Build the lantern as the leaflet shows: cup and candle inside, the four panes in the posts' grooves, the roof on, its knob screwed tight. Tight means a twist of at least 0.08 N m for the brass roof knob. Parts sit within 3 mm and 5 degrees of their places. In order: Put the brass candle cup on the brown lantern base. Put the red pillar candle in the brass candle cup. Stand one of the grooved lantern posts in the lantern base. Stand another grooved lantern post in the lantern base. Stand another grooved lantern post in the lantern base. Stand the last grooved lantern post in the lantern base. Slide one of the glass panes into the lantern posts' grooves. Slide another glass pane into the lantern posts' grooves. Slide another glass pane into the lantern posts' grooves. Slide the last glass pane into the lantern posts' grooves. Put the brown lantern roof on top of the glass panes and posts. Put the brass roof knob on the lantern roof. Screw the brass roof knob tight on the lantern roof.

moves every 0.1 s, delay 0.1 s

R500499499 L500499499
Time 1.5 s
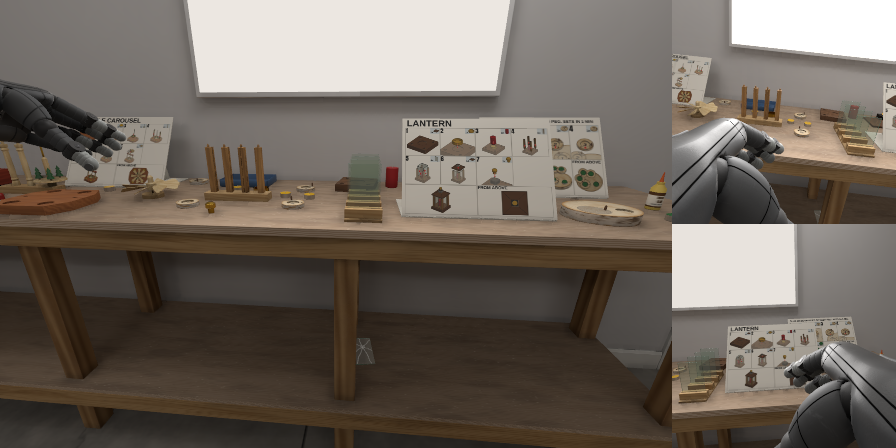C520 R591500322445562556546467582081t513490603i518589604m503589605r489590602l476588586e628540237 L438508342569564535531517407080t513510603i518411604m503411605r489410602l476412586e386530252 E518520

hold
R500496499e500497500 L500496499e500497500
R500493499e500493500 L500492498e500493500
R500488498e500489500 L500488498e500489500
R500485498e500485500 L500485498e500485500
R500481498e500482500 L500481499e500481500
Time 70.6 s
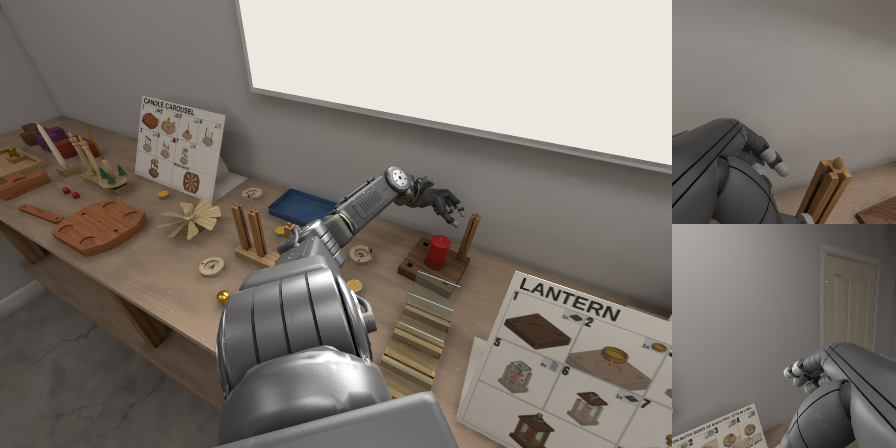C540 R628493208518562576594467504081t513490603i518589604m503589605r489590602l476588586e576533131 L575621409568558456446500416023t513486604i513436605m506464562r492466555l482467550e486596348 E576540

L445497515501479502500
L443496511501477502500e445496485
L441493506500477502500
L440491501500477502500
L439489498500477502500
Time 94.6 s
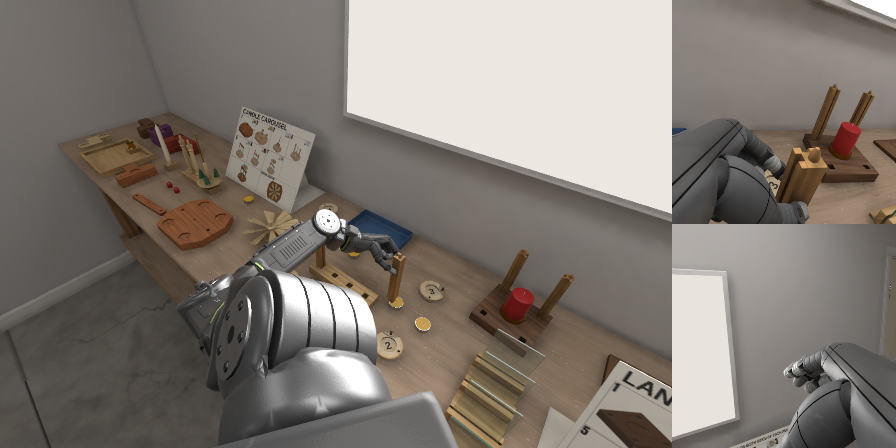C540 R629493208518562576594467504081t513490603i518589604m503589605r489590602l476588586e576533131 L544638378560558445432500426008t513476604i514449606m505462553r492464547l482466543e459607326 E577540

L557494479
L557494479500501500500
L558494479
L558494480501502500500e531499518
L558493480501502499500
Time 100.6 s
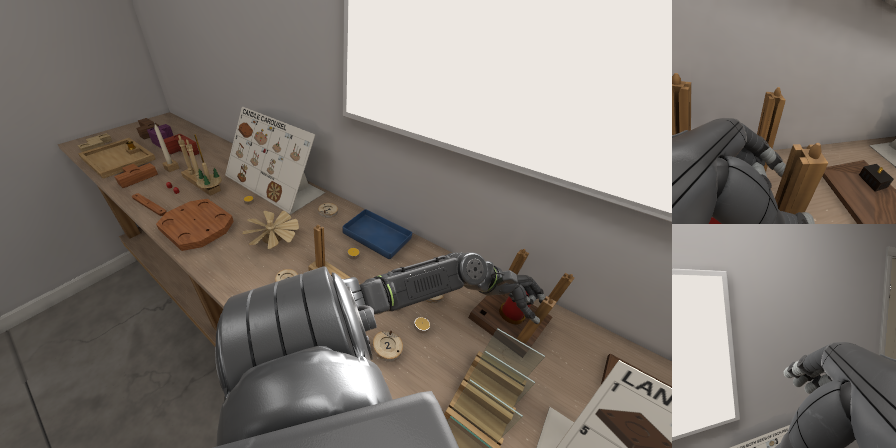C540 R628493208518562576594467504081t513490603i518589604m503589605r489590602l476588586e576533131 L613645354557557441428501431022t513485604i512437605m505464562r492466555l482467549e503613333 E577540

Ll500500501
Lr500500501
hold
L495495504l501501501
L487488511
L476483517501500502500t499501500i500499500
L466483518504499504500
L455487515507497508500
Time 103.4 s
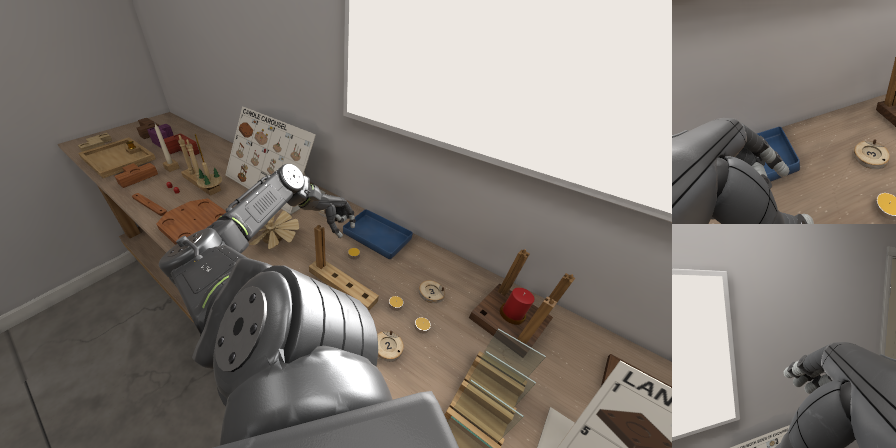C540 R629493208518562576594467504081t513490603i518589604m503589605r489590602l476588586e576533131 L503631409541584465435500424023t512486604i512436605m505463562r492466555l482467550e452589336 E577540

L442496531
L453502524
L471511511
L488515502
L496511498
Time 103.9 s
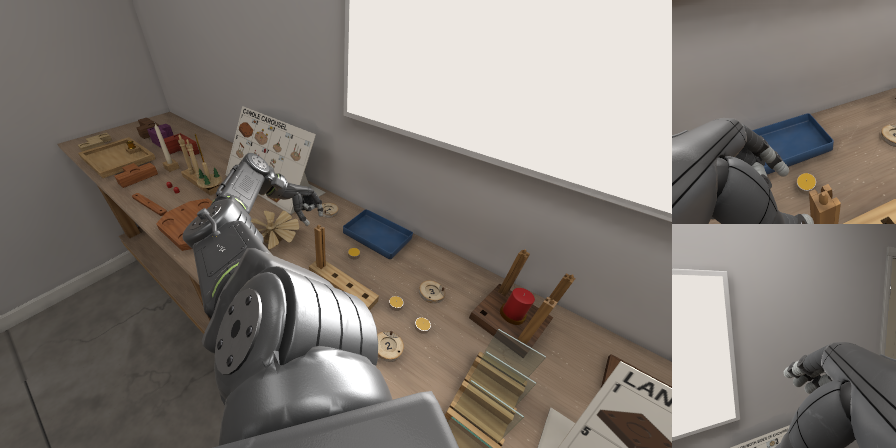C540 R629493208518562576594467504081t513490603i518589604m503589605r489590602l476588586e576533131 L486633417541584465435500424023t512486604i512436605m505463562r492466555l482467550e459584344 E577540

hold
hold
hold
hold
L502507495501499500500
L505514491
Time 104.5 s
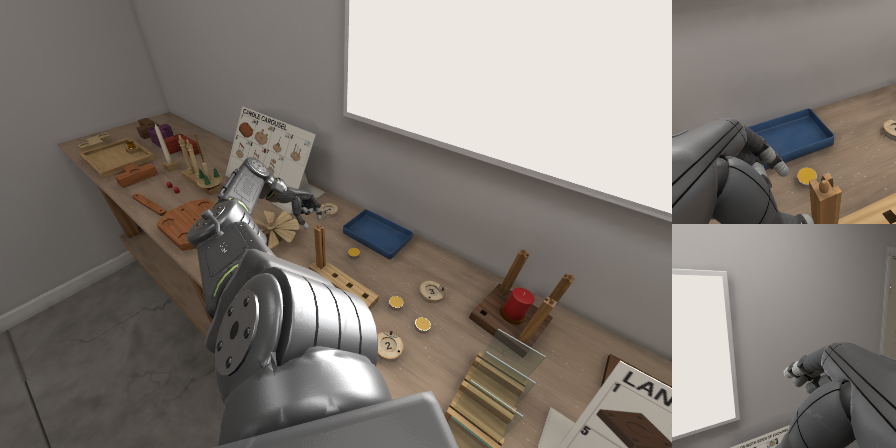C540 R629493208518562576594467504081t513490603i518589604m503589605r489590602l476588586e577533131 L486634417540585465435500424023t512486604i512436605m505463562r492466555l482467550e459584344 E577540

L507519488
L508519488
L508518490
L507516492
L504510494
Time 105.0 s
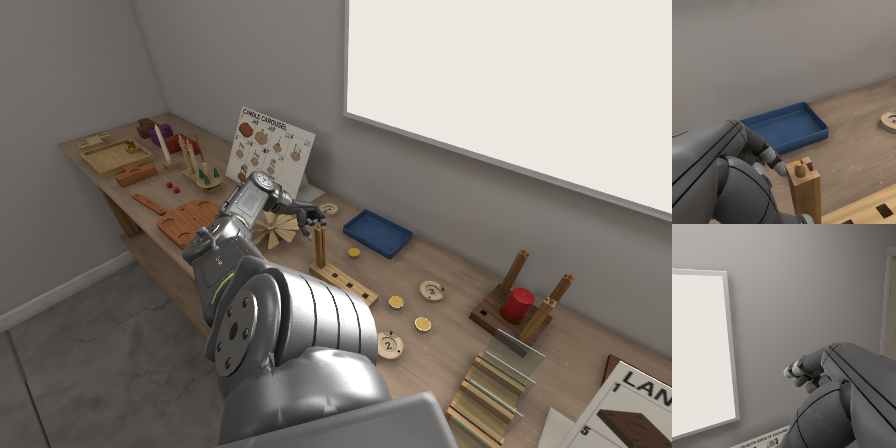C540 R629493208518562576594467504081t513490603i518589604m503589605r489590602l476588586e577533131 L490643413541585466436500423023t512486604i512436605m505463562r492466555l482467550e458591340 E577540

hold
hold
L499500499t500497500i500502500
Lt500495500i500504500
Lt500495500i500504500
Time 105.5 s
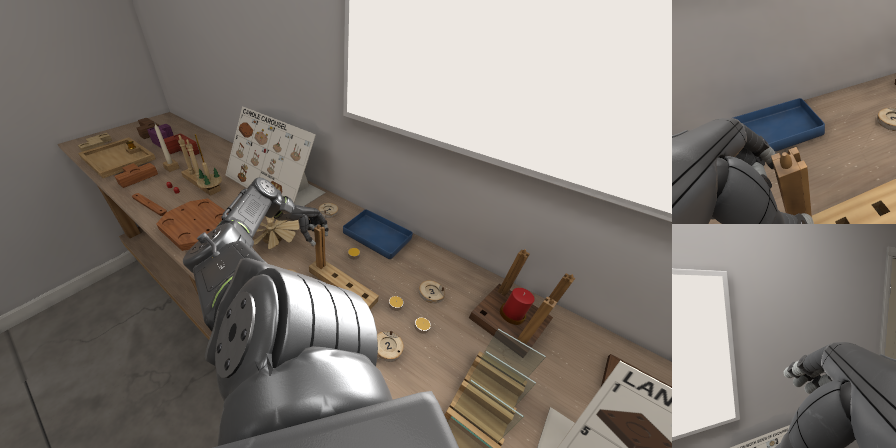C540 R629493208518562576594467504081t513490603i518589604m503589605r489590602l476588586e577533131 L491645413541585466436500423021t512484605i512437605m505464562r492466555l482467550e458592339 E577540

Lt500495500i500504500
Lt500496500i500504500
Lt500496500i500504500
Lt500496500i500504500
Lt500496500i500504500
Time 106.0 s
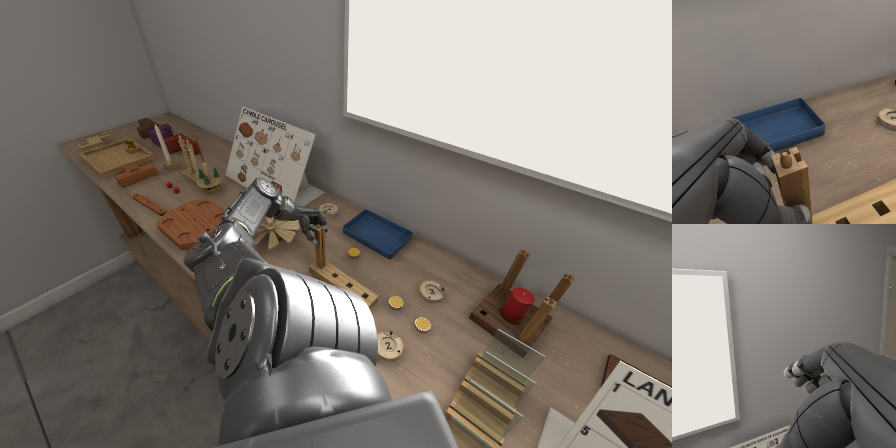C540 R629493208518562576594467504081t513490603i518589604m503589605r489590602l476588586e576533131 L491645413541585466436500423012t513478605i513442605m505464562r492466555l482467550e458592339 E577540

Lt500496500i500504500
Lt500495500i500504500
Lt500499500i500501500
Lt501495498i501505498
Lt501491497i502509497m500500497r500500497l500500498
Lt501490497i502510497
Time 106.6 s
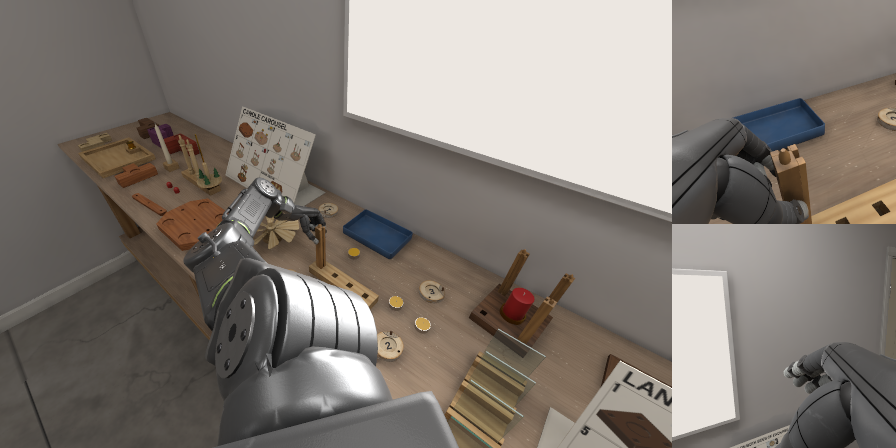C540 R629493208518562576594467504081t513490603i518589604m503589605r489590602l476588586e576533131 L491645413541585466436500423007t513475604i513446605m505464562r492466555l482467550e458591339 E577540

Ll501500498
Lm500500497r500500498l501500498
L499496499r500500498
L500486498t501490497m500500497r500500498l500500498
L504476497
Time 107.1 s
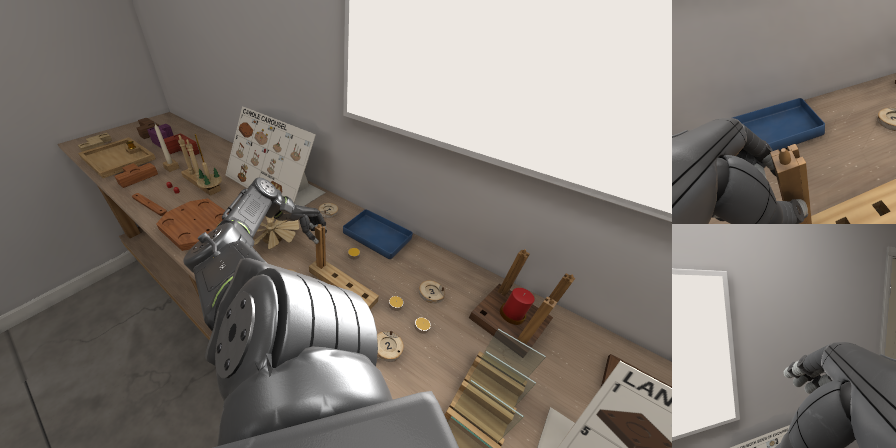C540 R629493208518562576594467504081t513490603i518589604m503589605r489590602l476588586e576533131 L491645413541585466436500423007t513474604i514446605m505463558r492466552l483467547e458591339 E577540

L516474492m500500497r500500498l500500498e482494491
L531478485500501500500
L545487479
L554494476500502499500m500499498r499499498l500499499
L558498475500502499500
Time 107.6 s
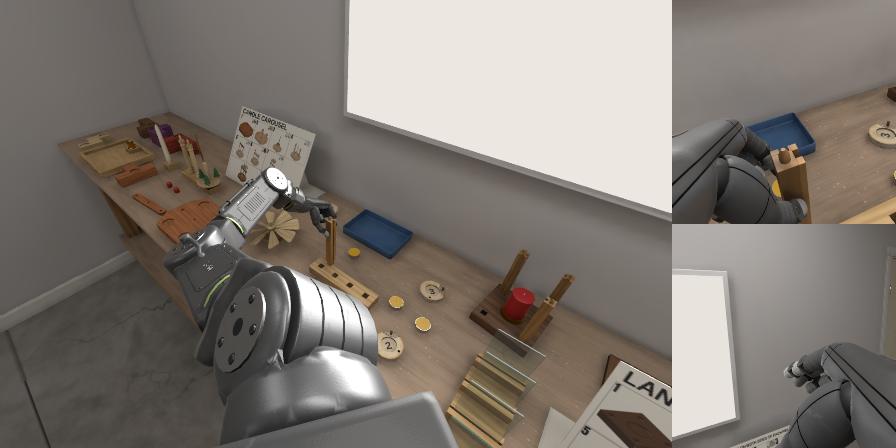C540 R629493208518562576594467504081t513490603i518589604m503589605r489590602l476588586e577533131 L503636408540585466435500424006t513474604i514446605m505463554r492466549l483467544e452591335 E577540

L560499474500502499500
L559500474
L559500474500502499500e508500506
L559499474500502499500
L559498474500502499500
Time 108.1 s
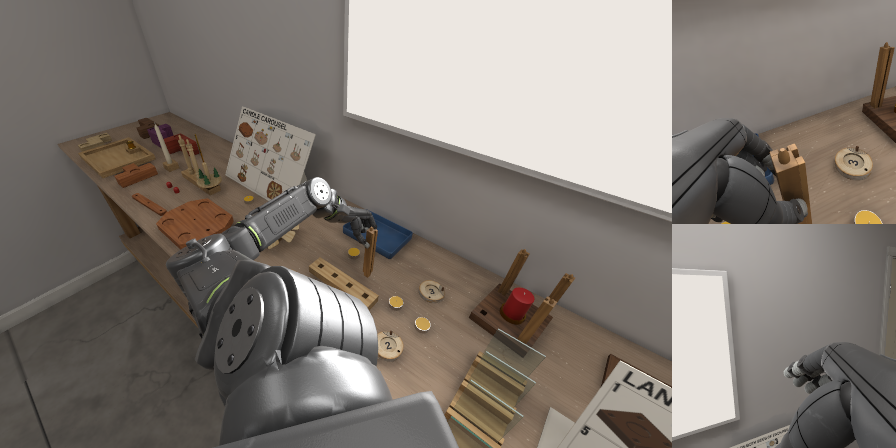C540 R629493208518562576594467504081t513490603i518589604m503589605r489590602l476588586e576533131 L527636398539585465433500425007t513474604i514446605m505462553r491465548l482466544e453592335 E576540

L559497473500502499500
L559496474500503499500
L559496474
L559496475501502499500e529491521
L559495476501502499500
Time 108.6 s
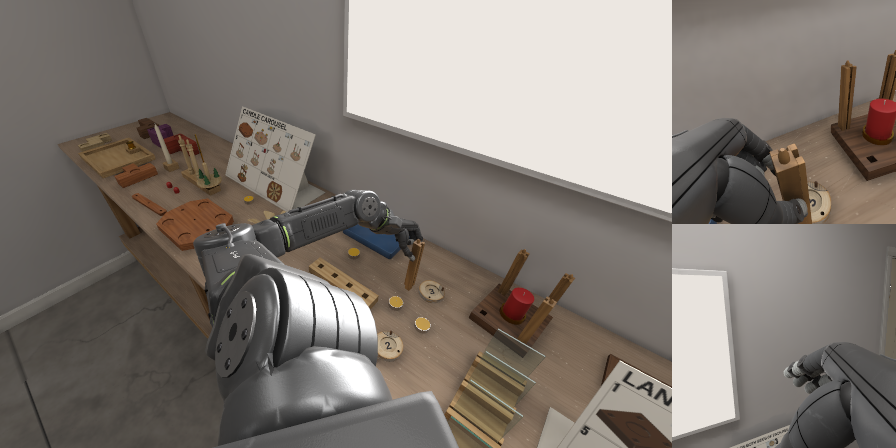C540 R629493208518562576594467504081t513490603i518589604m503589605r489590602l476588586e576533131 L556635386538585463430500428007t513474604i514446605m505462553r491465548l482466544e464590344 E577540

L560494477501503499500
L560492479500503499500
L560491480500503500500
L558492482501503500500
L554495484501503499500
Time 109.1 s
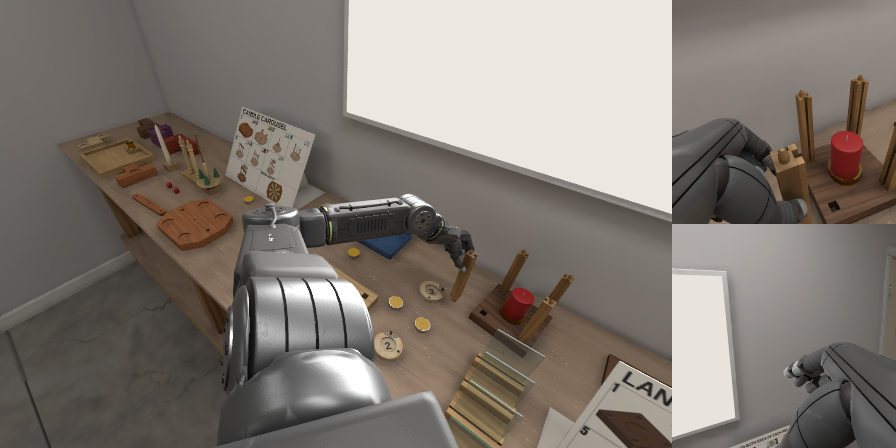C540 R629493208518562576594467504081t513490603i518589604m503589605r489590602l476588586e576534131 L581634377537585461427500431007t513474604i514446605m505462553r491465548l482466544e478588351 E577540

L540505488501502499500
L524514492t502491497i500509497r500499499l500499499
L510513496
hold
hold
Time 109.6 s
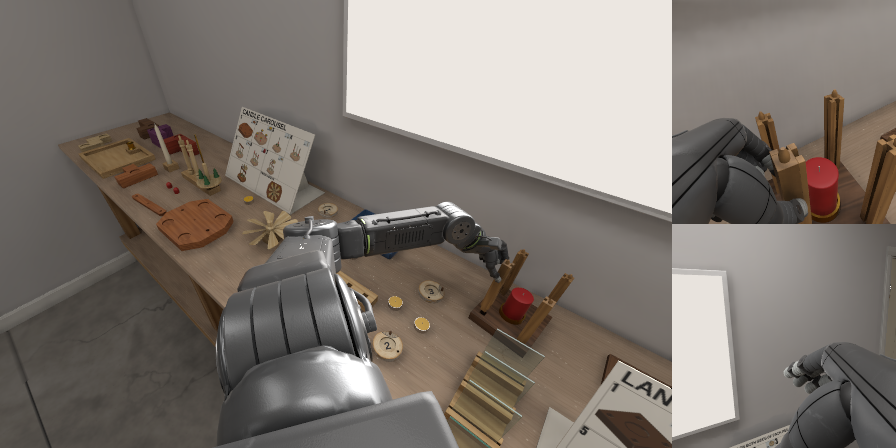C540 R628493208518562576594467504081t513490603i518589604m503589605r489590602l476588586e575533131 L597637372536585461425501434007t514474604i513446605m505462553r491464547l482466543e492595349 E576540

hold
hold
L498501499501503498500
L498503500502505497500
L497503500503505497500
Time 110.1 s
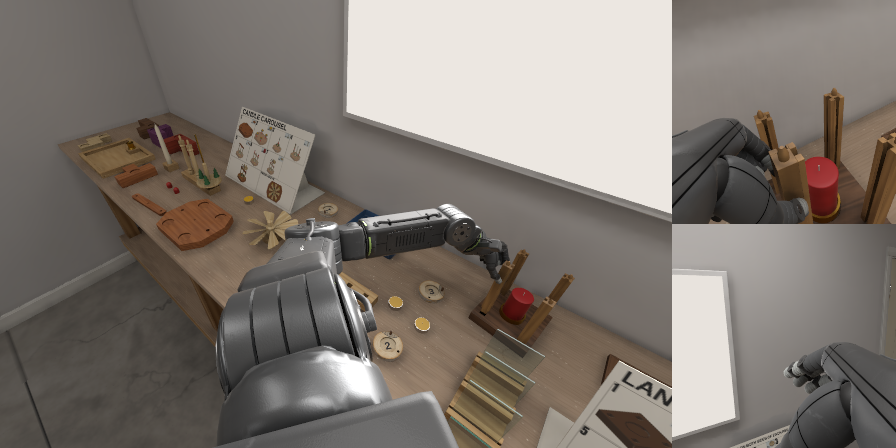C540 R629493208518562576594467504081t513490603i518589604m503589605r489590602l476588586e576534131 L597637372536585461424502435007t514474604i513446605m505462553r491464547l482465543e492595349 E577540

L498502500502503498500
L498501499
L499501499
L499501499t500491498r500499500l500499500
hold
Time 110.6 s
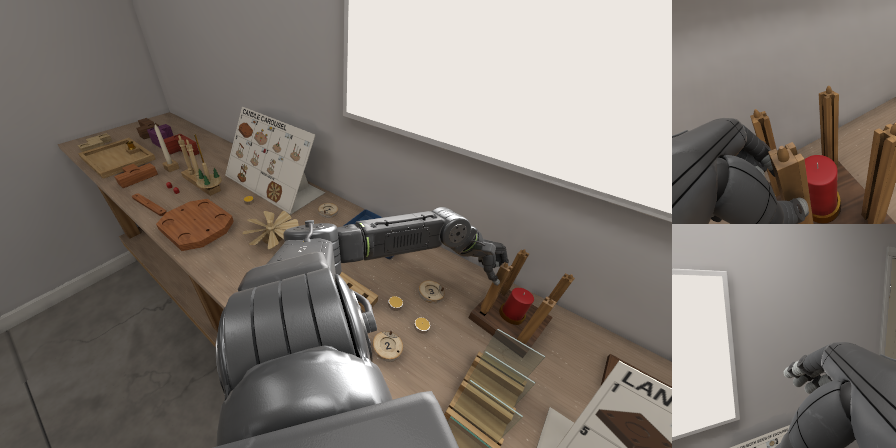C540 R629493208518562576594467504081t513490603i518589604m503589605r489590602l476588586e576534131 L597639373536585461422505438007t514474604i513446605m505462553r491464547l482465543e492596349 E577540

hold
hold
L498500499
L498501498
L497502497
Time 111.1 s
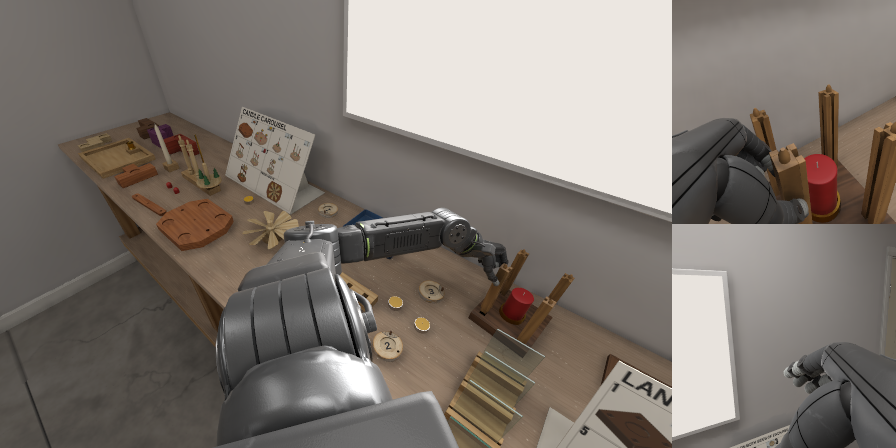C540 R629493208518562576594467504081t513490603i518589604m503589605r489590602l476588586e576533131 L597639373536585461422505438007t513474604i513446605m505462553r491464547l482464543e492596349 E577540

L498504498
L498505499
L499506499
L499506500
L500506500
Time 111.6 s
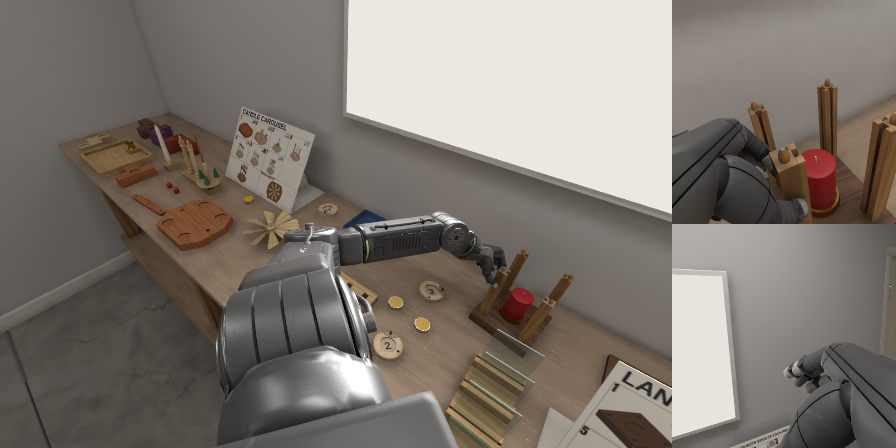C540 R629493208518562576594467504081t513490603i518589604m503589605r489590602l476588586e576534131 L596642372536585461422505438007t513474604i513446605m505462553r491464547l482464543e492597348 E577540

L500505500499500500500
L500505499t499490497
L499505500499500501500
L499504500
hold
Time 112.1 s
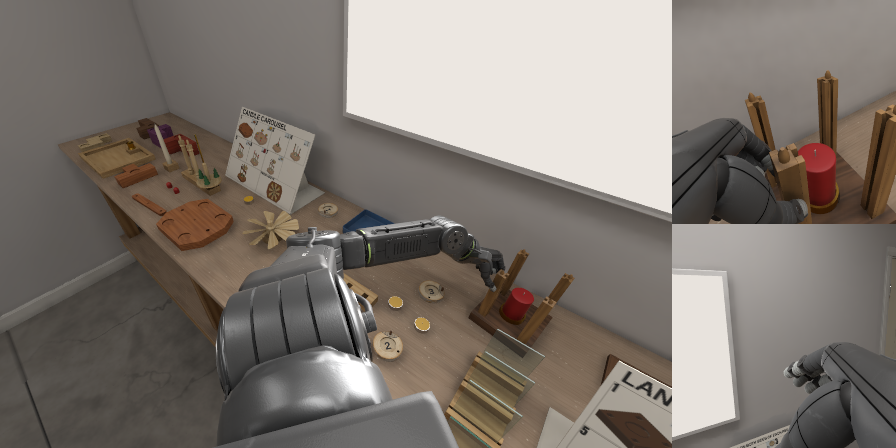C540 R629493208518562576594467504081t513490603i518589604m503589605r489590602l476588586e576533131 L597644373536584460422504438007t513474604i513446605m505462553r491464547l482464543e494598347 E576540

hold
hold
hold
L499499500
hold
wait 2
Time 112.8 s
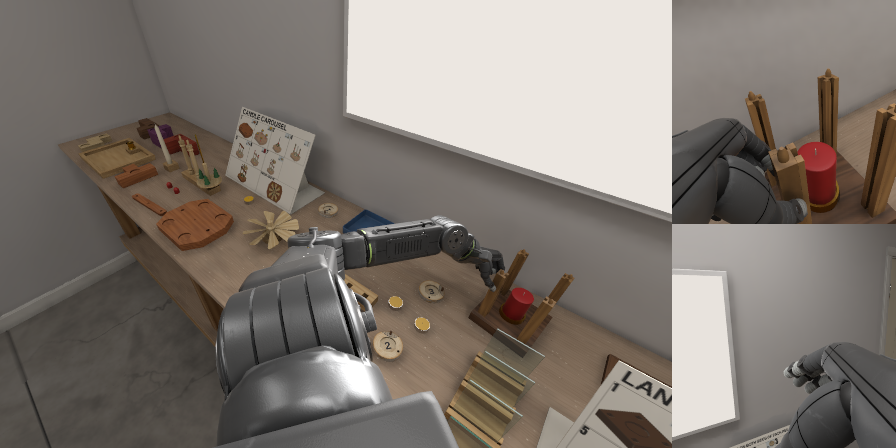C540 R629493208518562576594467504081t513490603i518589604m503589605r489590602l476588586e576534131 L597644373536585460422504438007t513474604i513446605m505462553r491464547l482464543e494598347 E577540

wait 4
Lt500494498i501507498
Lt500498500i500502500
Lt500501500i500499500
Lt500501500i500498500
Lt500502500i500498500
Lt500502500i500498500
Lt500507500i500494500m500501502r500500501l500500501
Lt500508500m500500505r500502503l500501502
Lm500500506r500502506l501502505
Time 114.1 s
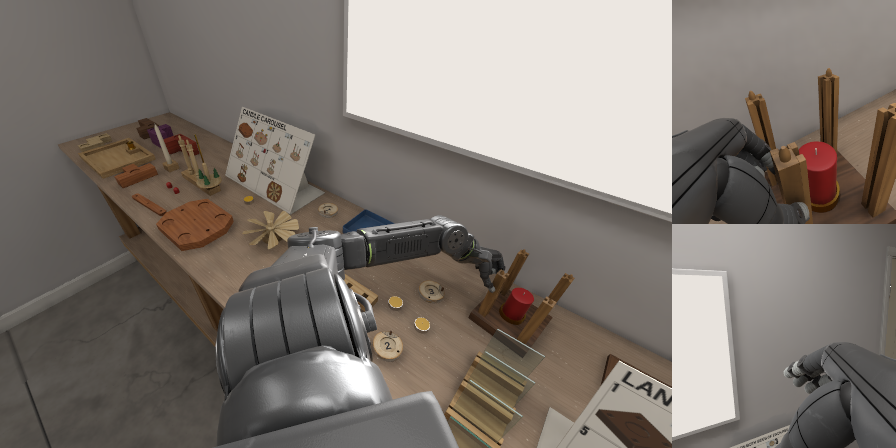C540 R629493208518562576594467504081t513490603i518589604m503589605r489590602l476588586e576533131 L597644373536585460422504438015t513479604i513441605m505463554r492464548l481465543e494598347 E577540

Li500498500m500500505r500501503l500501503
Lm500500505l501501504
Lm500501504r500500502l501501503
Lr500500502
Lm500500501l500500501
